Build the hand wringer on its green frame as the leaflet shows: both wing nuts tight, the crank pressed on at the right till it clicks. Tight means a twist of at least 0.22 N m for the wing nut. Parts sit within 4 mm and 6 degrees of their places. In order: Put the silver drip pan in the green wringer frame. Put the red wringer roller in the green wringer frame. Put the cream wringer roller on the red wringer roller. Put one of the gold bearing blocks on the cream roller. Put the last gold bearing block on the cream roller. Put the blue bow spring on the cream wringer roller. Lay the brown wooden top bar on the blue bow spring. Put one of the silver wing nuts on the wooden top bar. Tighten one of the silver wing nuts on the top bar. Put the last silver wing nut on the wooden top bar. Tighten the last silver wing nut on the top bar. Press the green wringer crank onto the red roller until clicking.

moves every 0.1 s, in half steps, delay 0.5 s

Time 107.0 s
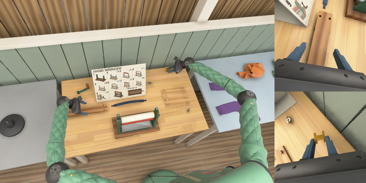C563 R604845485443581515526501597030e720771386 L436849388558580513522500402082e429763262

R440462420499518498500
R439462418499518498500
R440464420499518498500
R439464418499518498500
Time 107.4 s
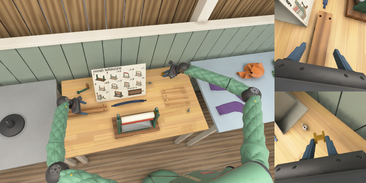C563 R590838469448583521539501592030e722761387 L436850388558580513522500402082e429763263

R440464420499518498500e444488516
R443462420499518498500e437488516
R439462418502518499500e429488517
R440464415502520499500e424494516
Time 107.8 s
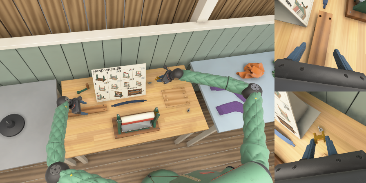C563 R577831452452584527551501586030e718753390 L436850388558580513522500402082e429763263

R440464420500520500500e420494514
R440462420500518500500e419492512
R439462418500518500500e413492514
R442464418500518500500e411494508
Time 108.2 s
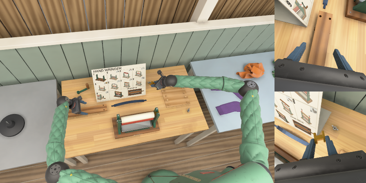C563 R563823435458584533562501578030e709749392 L436849388558580513522500402082e429762263

R440460420503518500500e406494507
R441462417503518500500e398494503
R439462418503518500500e395492498
R438462416501518502500e395490495
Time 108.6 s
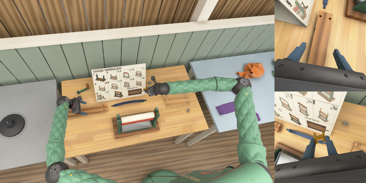C563 R549816417463584539573500568030e694746395 L435849388558580513522500402082e429762263

R441464417501518502500e390492489
R442458418504520502500
R443466420504518502500
R440458420504518502500
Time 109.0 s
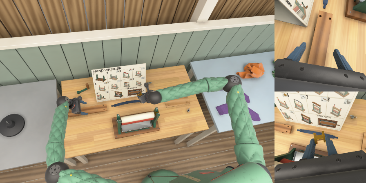C563 R536809401469584545582499558030e677743397 L436850388558580513522500402082e429762263

R442462418504518502500
R441462417504518502500e387490466
R439462418504518502500e388488460
R444470424504518502500e397494458
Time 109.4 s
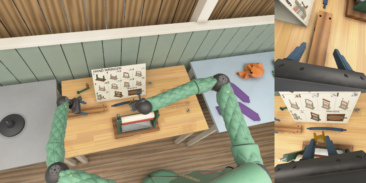C563 R523802383475583550589499546030e655740395 L436850388558580513522500402082e429763263

R463508445504514502500e420514466
R485542474502510503500
R501554494502506503500
R503544498
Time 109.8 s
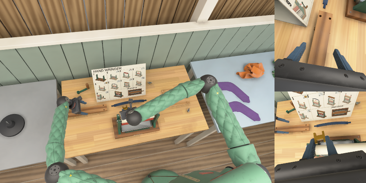C563 R509794366481581555594499533030e633736389 L436850388558580513522500402082e429763263

R503522498
hold
hold
hold
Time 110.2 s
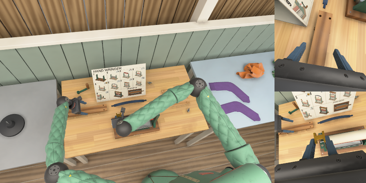C563 R500795355487579559597499523030e618737383 L435850388558580513522500402082e429763263

R503506500
R503516500501500502500
R504518499
R503516498503500500500
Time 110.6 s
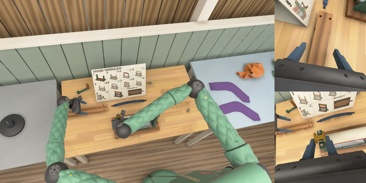C563 R500802355487579560598500522030e616741383 L436850388558580513522500402082e429762263

R503522498
R503528498
R503530498
R503528498
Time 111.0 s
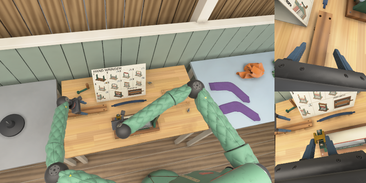C563 R500804355487579560598500522030e616742383 L436850388558580513522500402082e429762263

R503524498
R502516499
R502506499
hold
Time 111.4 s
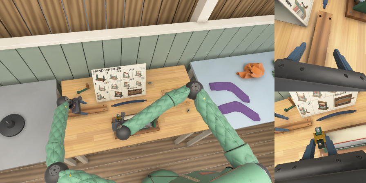C563 R500809355487578561598500522030e616745383 L436850388558580513522500402082e429762263

hold
R502496499
hold
hold
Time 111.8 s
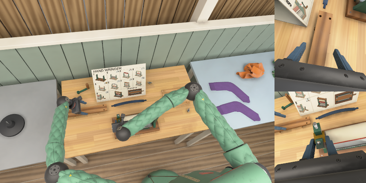C563 R500815355487578561598500522030e615748383 L436850388558580513522500402082e429762263

hold
R503496498500500500511
hold
hold
hold
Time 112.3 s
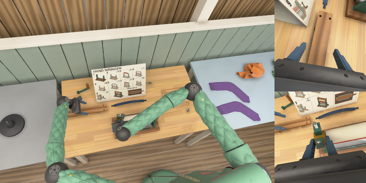C563 R500815355487578561598500522030e615748382 L436850388558580513522500402082e429763263

hold
R504484489
R509468475500500500493
R512448463
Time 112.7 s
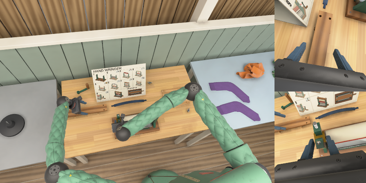C563 R500815355487578561598499522042e615748382 L436850388558580513522500402082e429762263

R511432456497496500500
R510424467495486496500
R507424489492476493500
R510444523491470492500
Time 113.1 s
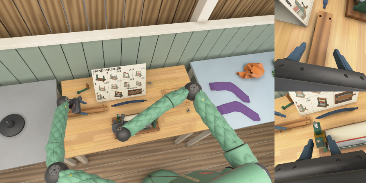C563 R500813353487578561598500522041e615748382 L436850388558580513522500402082e429762263

R515472552491466492500
R520490568492466493500
R520496575491466495500
R520500575491464495500
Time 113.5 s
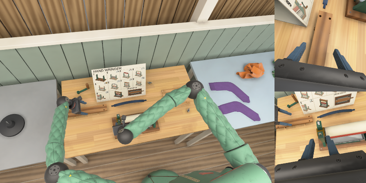C563 R502800346484580558596499529034e615742382 L436850388558580513522500402082e429762263

R522500577494464495500e570508522
R521506570495464496500
R519512567494464499500
R519522564494464499500
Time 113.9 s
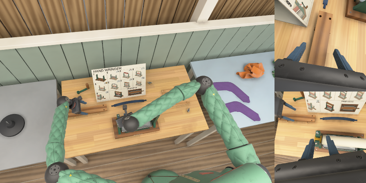C563 R505794358476585548586496551034e628737388 L436850388558580513522500402082e429763263

R518526562497464500500
R516536556496464501500
R515544549496464501500
R514550545497464502500
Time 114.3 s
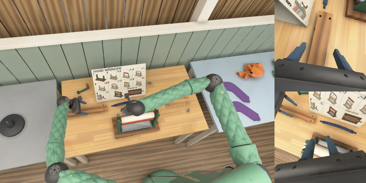C563 R509796374468588535568496573034e645738393 L436850388558580513522500402082e429763263

R513558543498464504500e526552500
R512564539499464506500e522556498
R514570537499464506500e520560497
R514574535501464507500e512564496
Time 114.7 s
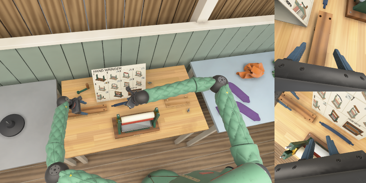C563 R512803387460589522547499588034e658744395 L436850388558580513522500402082e429763263

R510568535499464508500e505564494
R513570536499464508500
R513568536500466510500
R512572531503468510500
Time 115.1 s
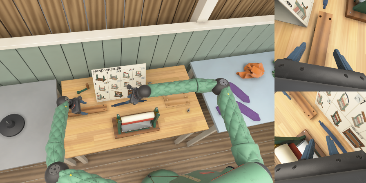C563 R515817396454588509521501598034e666753396 L436850388558580513522500402082e429762263

R510574525502472509500
R507562515501482507500
R505548506
R503526500501498502500
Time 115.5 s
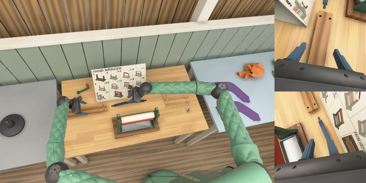C563 R517832404448585495495502600034e670766395 L436850388558580513522500402082e429763263

hold
hold
R502512499
R501530502
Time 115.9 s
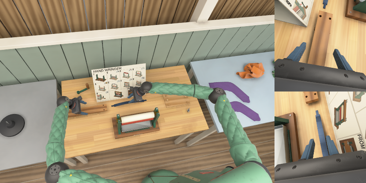C563 R518848409445582487478501598034e672779392 L436850388558580513522500402082e429763263

R501540502
R503536500
R502530499
R502520499500502500500
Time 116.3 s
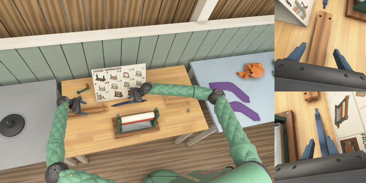C563 R518850409445582487477500597034e671781392 L436850388558580513522500402082e429763262

R503510498
hold
R502496499
R502496499500500500474
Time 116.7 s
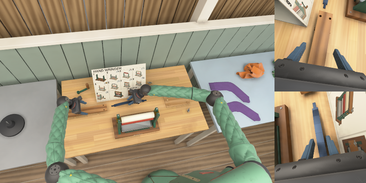C563 R518859410445582487477500597034e670786390 L436850388558580513522500402082e429763263

hold
hold
hold
hold
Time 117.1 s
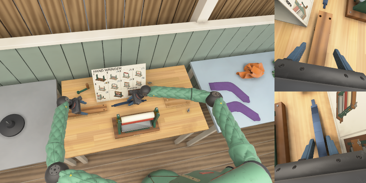C563 R518861410445582487478500598034e670788390 L436850388558580513522500402082e429763263

hold
R503474498
R504450495
R504428489
R508416478
R513410465e504458512
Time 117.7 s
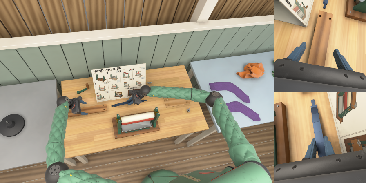C563 R518861410445582487478501598022e670788390 L436850388558580513522500402082e429763263

R516410455e511456511
R518406451e513456510
R518404448
R518402445
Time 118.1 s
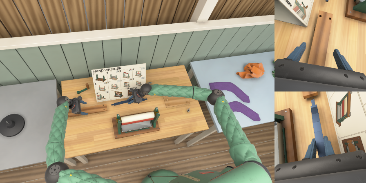C563 R518851408445582487478500598022e671783391 L436850388558580513522500402082e429763263

R518402445
R518404445
R517404447
R518404448e504452505
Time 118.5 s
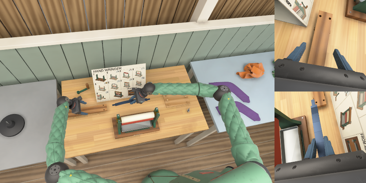C563 R521832399445582488478500598022e677772394 L436850388558580513522500402082e429763262

R520406444
R523420434
R525444425500500500500
R525486428
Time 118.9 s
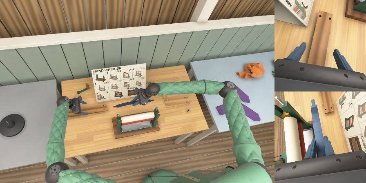C563 R525812387445582488478500598022e681761396 L436850388558580513522500402082e429763263

R521524438
R515542461
R508536484e494524499
R504520495
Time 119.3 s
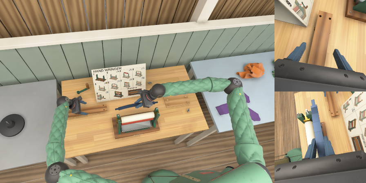C563 R529794375445583488478500598022e685750396 L436850388558580513522500402082e429763263

hold
hold
hold
R505508496
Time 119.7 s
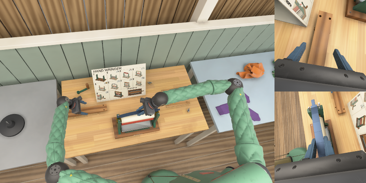C563 R532799364445582488478500598022e686751396 L436850388558580513522500402082e429763263

R506520498
R504522499
R503518500501502502500
R502518499
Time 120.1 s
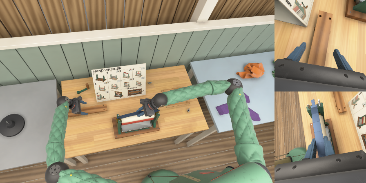C563 R532801364445583488478500598022e686752396 L436850388558580513522500402082e429762263

R503520498
R503518498
R503514498
R503506498
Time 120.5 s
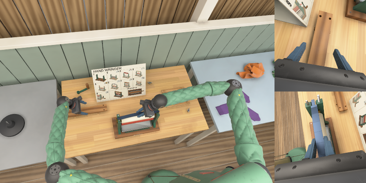C563 R532806364445582488478500598022e686755396 L436850388558580513522500402082e429763263

hold
hold
R503496498500500500520
hold
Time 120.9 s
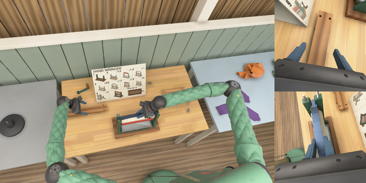C563 R532811364445582488479500598022e686758396 L436850388558580513522500402082e429762263

hold
hold
R502494499
R504476499
R508456501499502498524e497478502
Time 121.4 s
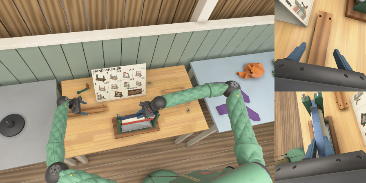C563 R532811364445582488479500598024e686759396 L436850388558580513522500402082e429762263

R526440505498504497500e511466501
R546434510498504494500e527462499
R572436521497508490500e550460496
R591452526496510485500e562462492 Le507512522
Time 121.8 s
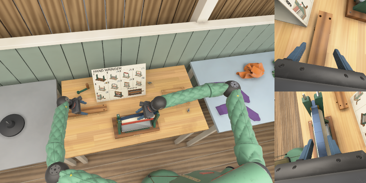C563 R532811363445582488479500598042e686758396 L436850388558580513522500402082e429763263

R602468530496512485500e573472489
R604482530495514484500e575478485 Le507512522
R608502532497514482500e572488482
R604524530497514482500e571498481
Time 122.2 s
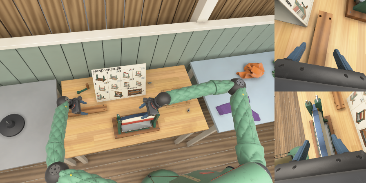C563 R539798365447584488481502598066e691751396 L436849388558580513522500402082e429762263

R600542529497514482500
R595554528498514484500
R592554527498512484500
R594556526499512483500
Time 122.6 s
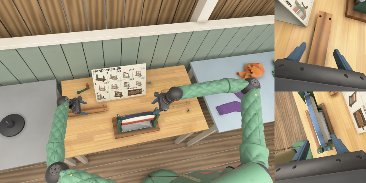C563 R560793372456589491492507599066e708743393 L436850388558580513522500402082e429762263

R594556526501514484500e553514477
R594558526501514484500e550512476
R592556527499514486500e549516475
R591556526499514486500e544514476
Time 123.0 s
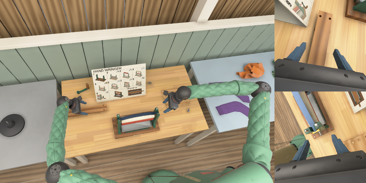C563 R581803378466594493503509600066e725743387 L436850388558580513522500402082e429763263

R594558526501514484500
R594556526501514484500
R595556528501514484500
R594556526503514485500e534510476
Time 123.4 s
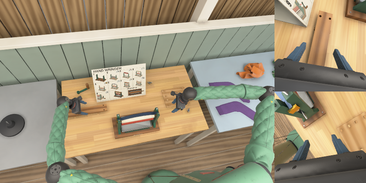C563 R601815384476597495514509599066e738746381 L436850388558580513522500402082e429763263

R591556526503514485500
R588556526502514486500
R578558523501512489500
R563556517503508490500
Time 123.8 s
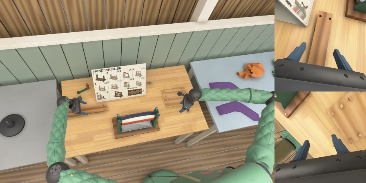C563 R621828390486599496525507597066e750749374 L436850388558580513522500402082e429763263

R540552509502506493500
R515540503
R506524501
hold
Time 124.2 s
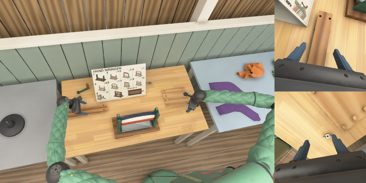C563 R639841396496600499535503593066e759752367 L436850388558580513522500402082e430763263

hold
hold
L500512497
L498530497
